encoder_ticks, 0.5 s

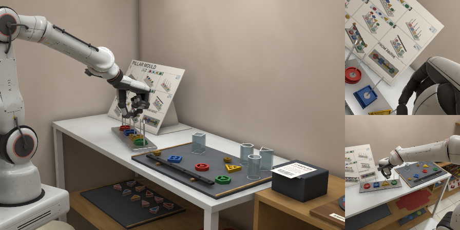R joints 9 -9 125 -23 24 14, 589 -86 901, 12 -6 -99, 96 -26 13, 0, tips 24 54 154, 27 74 157, 9 63 92, -14 60 81, -31 59 74. Torso joints 339. Base. Camera -880 -1124 1350, 84 49 -24, 51 -86 0
2146,1943,3470,1782,2323,2205,0,24,54,154,27,74,157,9,63,92,-14,60,81,-31,59,74,339,0,0,2048

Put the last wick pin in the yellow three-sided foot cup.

2096,1906,3548,1382,2258,2619,0,25,57,152,28,70,155,9,62,91,-14,60,81,-31,59,74,340,0,0,2048
